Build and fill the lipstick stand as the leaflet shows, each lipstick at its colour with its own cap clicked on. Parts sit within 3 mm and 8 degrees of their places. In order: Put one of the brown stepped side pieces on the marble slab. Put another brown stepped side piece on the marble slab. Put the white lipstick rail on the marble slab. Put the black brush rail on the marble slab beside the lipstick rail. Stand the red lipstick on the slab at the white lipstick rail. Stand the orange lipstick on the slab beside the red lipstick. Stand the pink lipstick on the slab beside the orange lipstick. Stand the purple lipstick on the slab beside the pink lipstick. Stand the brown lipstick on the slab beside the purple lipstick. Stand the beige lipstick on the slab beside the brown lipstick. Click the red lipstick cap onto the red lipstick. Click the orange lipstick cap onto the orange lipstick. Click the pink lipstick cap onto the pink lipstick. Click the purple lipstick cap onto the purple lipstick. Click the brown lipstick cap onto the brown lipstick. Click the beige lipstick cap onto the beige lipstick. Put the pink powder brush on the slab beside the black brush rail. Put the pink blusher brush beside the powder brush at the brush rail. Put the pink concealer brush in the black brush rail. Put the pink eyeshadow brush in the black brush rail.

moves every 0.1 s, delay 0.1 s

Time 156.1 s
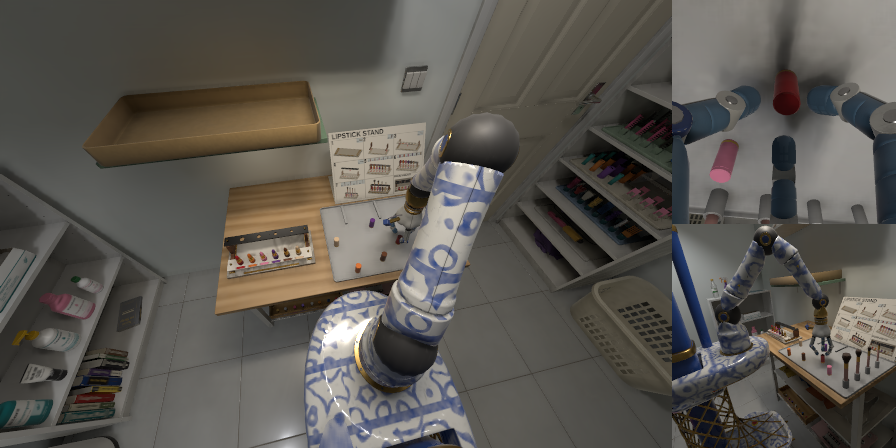C553 R568674366500600499516501599036t500474646i522513647m477513646e556546319 E489554

hold
hold
R499507500i499499500
R499514501t500504500i496497500m504498500
R500513501
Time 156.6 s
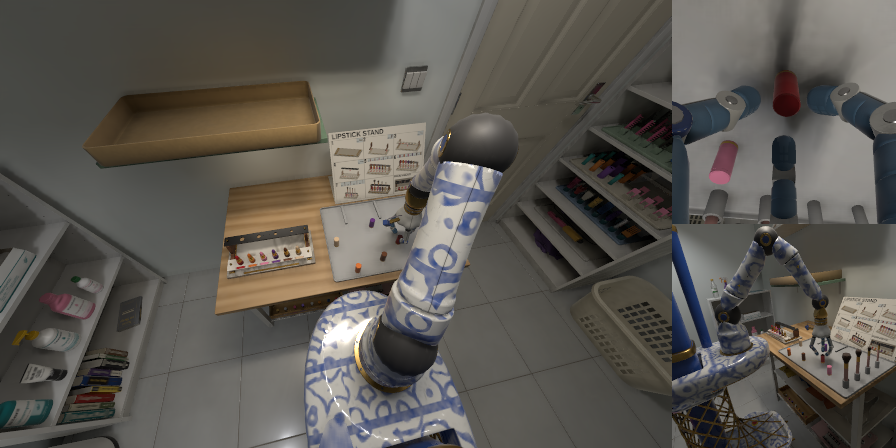C553 R568677366500600499516501599035t500474646i521512647m478513646e556548320 E489554

R500508500t500504500i496497500
R500504500t500504500i495498500m504498500
Rt500504500i495498500m504498500
Rt500504500i495498500
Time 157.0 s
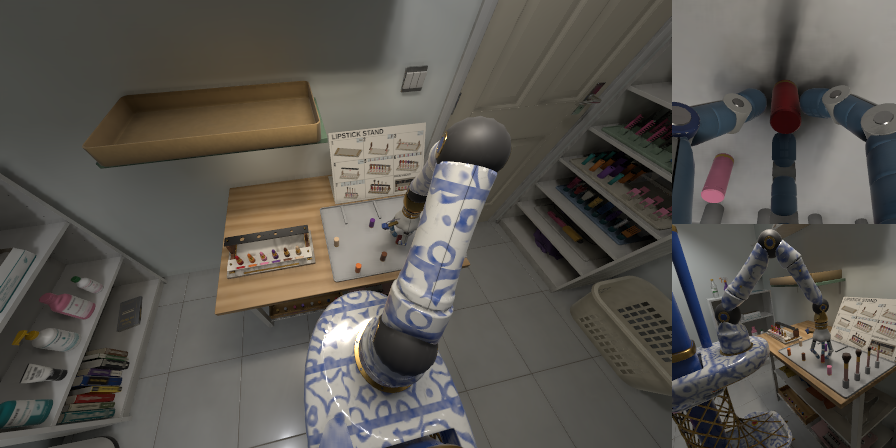C553 R568679366500600499516501599025t500479646i517510647m482511646e556549322 E489554

Rt500504500i495497500m504498500
Rt500504500i496497500m504498500
Rt500502500i499499499m504498500
Rt500506497i491495495m508495496
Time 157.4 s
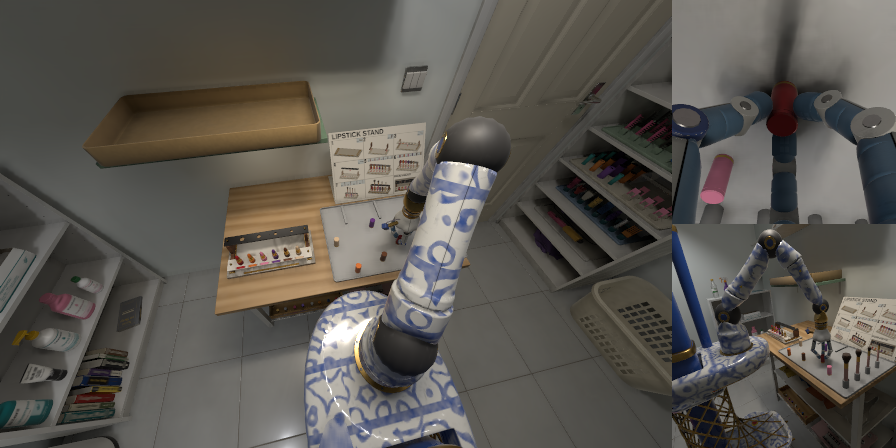C553 R568679366500600499516501599018t500483647i513508648m485509647e556549322 E489554

Rt500513493i482490488m516490490
R500498500t500513493i481489488m516490489
R499491500i483490490m515491491
R498482499
